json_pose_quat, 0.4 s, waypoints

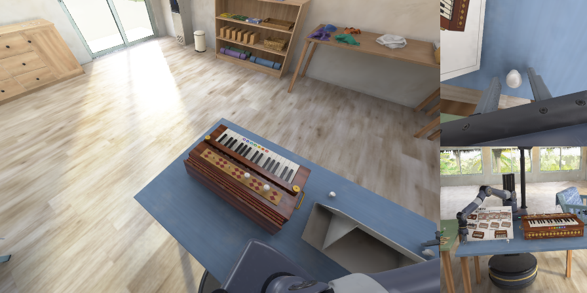R 559 -416 27, 0 0 -100, 86 50 0, 44. Base. Camera 2 198 775, 50 38 -78, 61 -79 0
{"arm": {"position": [0.559, -0.416, 0.027], "rotation": [0.001, 0.498, 0.867, -0.001], "gripper": 0.044}, "base": [0.000, 0.000, 0.000]}

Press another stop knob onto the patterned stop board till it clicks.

{"arm": {"position": [0.560, -0.416, 0.027], "gripper": 0.004}}
